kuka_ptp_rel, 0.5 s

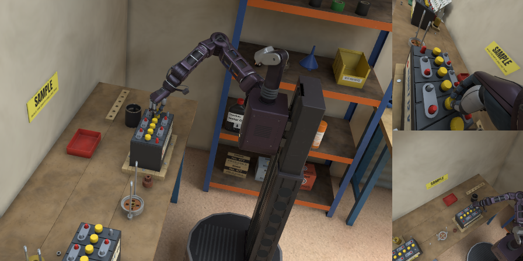R joints 120 41 -120 114 84 -40 38, 491 -58 982, 1 1 -100, 77 64 2, 1, tips 11 32 104, 20 46 105, 5 47 105, -8 34 56, -18 33 50. Torso joints 600. Base. Camera 231 1407 2011, 4 -80 -59, -98 -15 13

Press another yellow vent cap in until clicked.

PTP_REL {A1 2.80, A2 -4.18, A3 1.59, A4 -1.28, A5 3.61, A6 -1.56, A7 1.71}
GRIP(2.3)
SET_thumb({thumb_x 0.0, thumb_y -0.1, thumb_z -0.6})
